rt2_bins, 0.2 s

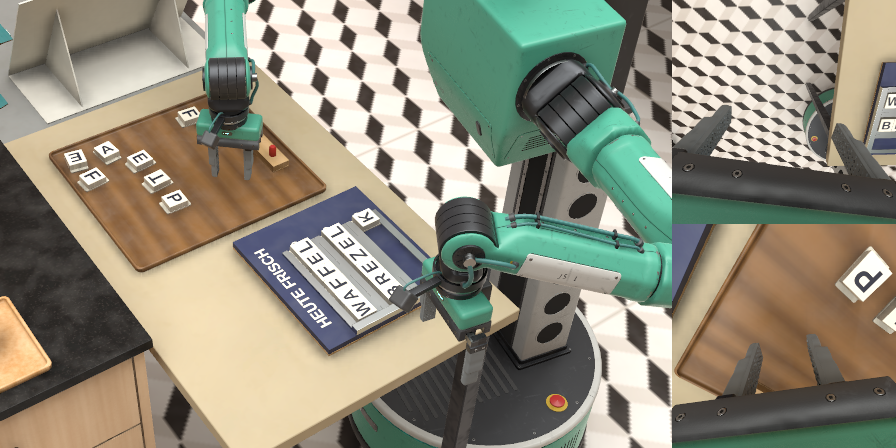R 535 -119 59, -1 0 -100, 86 -51 -1, 49. L 453 530 252, -1 0 -100, 0 -100 0, 110. Base. Camera 1032 1349 1421, -32 -65 -69, -91 40 4

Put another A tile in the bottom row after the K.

0 159 97 128 128 128 98 142 128 128 128 128 128 128 0 128 128 128
